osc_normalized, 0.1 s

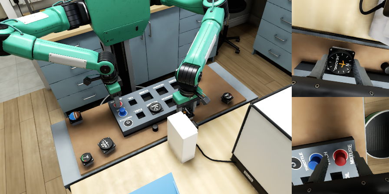R 496 -207 84, 0 0 -100, -100 0 0, 56. L 698 37 66, 0 0 -100, 0 -100 0, 55. Base. Camera 1215 -342 810, -65 26 -71, 44 90 -7

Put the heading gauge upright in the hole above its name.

[-0.028, -0.128, 0.019, 0.000, 0.000, 0.000, -0.02, -0.033, -0.005, 0.111, -0.001, -0.003, 0.084, 0.18, 0.000, 0.000, 0.000]
